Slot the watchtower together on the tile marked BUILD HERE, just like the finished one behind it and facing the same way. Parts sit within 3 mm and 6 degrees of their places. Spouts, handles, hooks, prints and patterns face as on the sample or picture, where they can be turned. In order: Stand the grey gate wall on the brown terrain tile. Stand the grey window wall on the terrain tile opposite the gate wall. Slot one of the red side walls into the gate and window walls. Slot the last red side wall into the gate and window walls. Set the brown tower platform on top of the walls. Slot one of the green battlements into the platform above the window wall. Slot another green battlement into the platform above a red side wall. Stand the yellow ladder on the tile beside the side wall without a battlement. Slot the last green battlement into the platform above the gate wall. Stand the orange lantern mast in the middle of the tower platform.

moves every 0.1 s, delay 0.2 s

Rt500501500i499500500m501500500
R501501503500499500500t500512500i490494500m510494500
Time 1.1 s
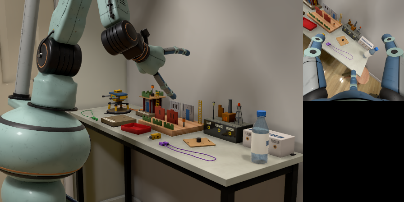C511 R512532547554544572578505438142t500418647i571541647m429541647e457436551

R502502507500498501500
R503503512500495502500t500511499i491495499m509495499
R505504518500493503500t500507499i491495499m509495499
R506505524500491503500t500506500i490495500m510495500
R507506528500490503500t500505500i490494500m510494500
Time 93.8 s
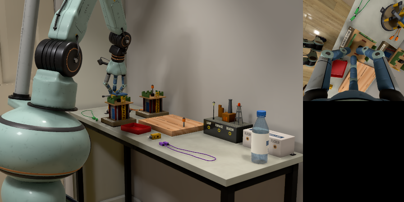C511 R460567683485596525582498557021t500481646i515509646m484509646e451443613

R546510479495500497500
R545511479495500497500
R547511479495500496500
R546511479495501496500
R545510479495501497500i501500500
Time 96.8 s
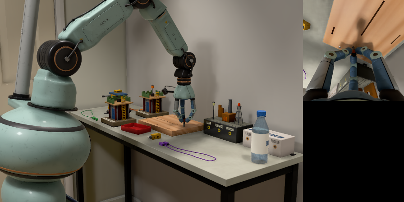C511 R533594648499600499582501557010t500488647i512507647m488507647e485468615

Ri484491489
R500499500
R500493500i485491491
R500485500
R499473501
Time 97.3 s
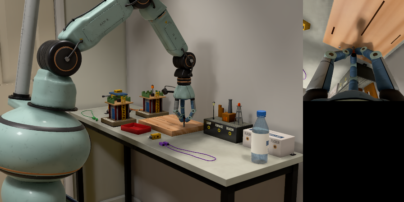C511 R533594648499600499582501557008t500489646i511506646m489506646e485467614

R496463502
R489456506
R480456512
R469466520
R460476525
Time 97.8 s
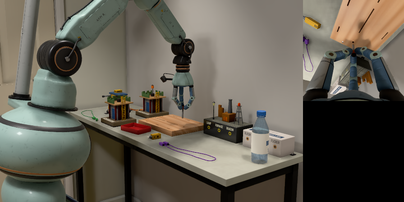C511 R530576650500600500582500557008t500489646i511506646m490506646e476456610

R456485527
R454490528
R454492528
R454491528
R454492528
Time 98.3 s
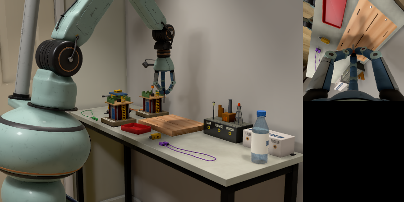C511 R508565664500600499582500557008t500489646i511506646m490506646e463448613

R455492528
R454491528
R453491528
R455492528
R454493528
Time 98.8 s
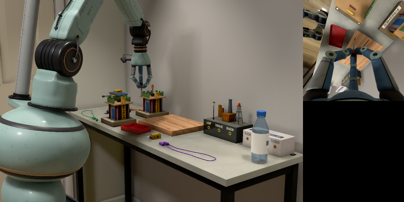C511 R483560679501600499582500557008t500489646i511506646m490506646e453446617

R459500524
R466508521
R480514513
R493514505
R499509500
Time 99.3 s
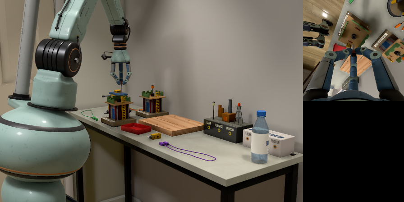C511 R462561693501600499582500557008t500489646i511506646m490506646e447449625

hold
hold
hold
R499502500501500499500
R498503500502500497500
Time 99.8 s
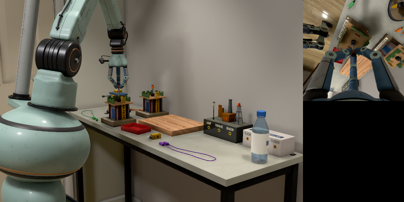C511 R461564693500600499582500557008t500489646i511506646m490506646e447450625

R499504499
R500504499
R501505500
R500505500
R500505500
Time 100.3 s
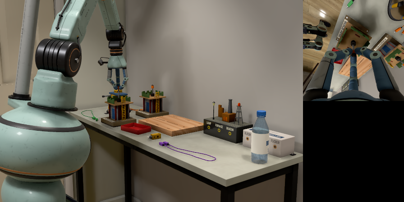C511 R461566693503600501582497557008t500489646i511506646m490506646e447450626

R500505500
R500507500
R500510500
R500511500
R500509500
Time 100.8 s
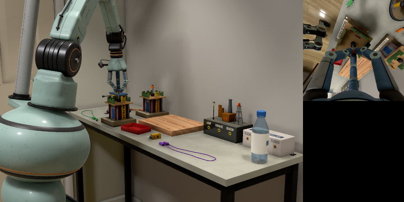C511 R461569693503600501582497557008t500489646i511506646m490506646e447451627

R500506500
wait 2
R500502500t500506498i492496496m507496496
R500501500t500501500i499500500m501500500
Rt500498500i502501500m498501500
Rt500496500i504502500m497502500
Rt500493500i505503500m495503500
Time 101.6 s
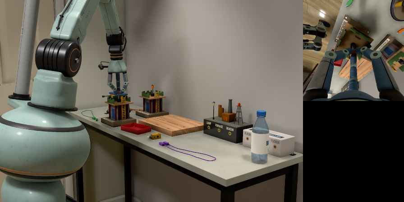C511 R461570693503600501582497557011t500488646i512507646m488507646e447452628

Rt500492500i506504500m494503500
Rt500495500i504502500
R500498500i502501500
R500494500m499501501
R500488500
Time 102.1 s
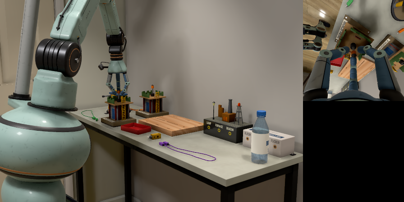C511 R461571693503600501582497557025t500480646i518510646m482510646e447452628

R499477499
R499468497
R496464489t500500501
R493463480t500498501i501501501m499500500
R491469473
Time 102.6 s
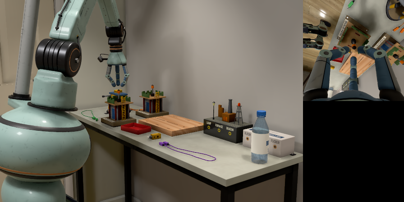C511 R460557691503600501582497557026t500480646i518510646m482511647e445445620

R491477473t500499500i501501500
R493485479
R496491488
R498496495
hold
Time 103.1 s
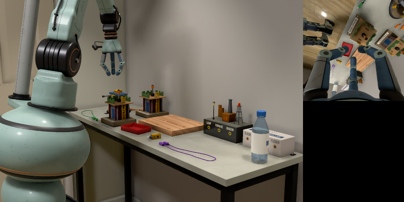C511 R456546679503600501582497557028t500478647i519511646m481511647e442437606

R500500500
hold
hold
hold
hold
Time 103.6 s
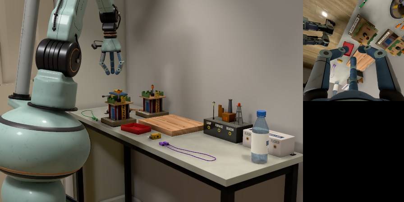C511 R456546679503600501582497557028t500478647i519511646m481511647e442437606

hold
hold
hold
hold
hold
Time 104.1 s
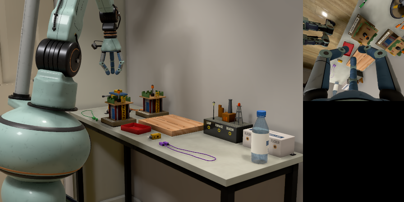C511 R456546679503600501582497557028t500478647i519511646m481511647e442437606

done
